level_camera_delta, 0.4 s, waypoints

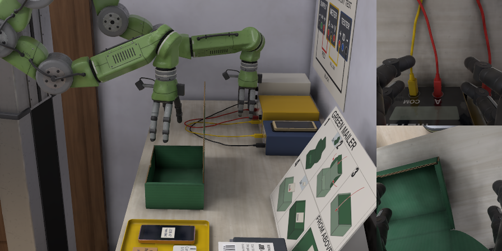R -64 582 1386, 0 100 0, 25 0 97, 126, tips 18 -74 147, 18 74 147, -18 74 147, -18 -74 147. L 203 664 1749, -4 100 0, 7 0 100, 59, tips 19 38 147, 18 -37 147, -18 -54 147, -18 38 147. Base. Camera 719, 0 38 92, 100 0 0

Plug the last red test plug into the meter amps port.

R499499500500500500500 L441444503500500501501t500500500i500500500m500516500r500500500
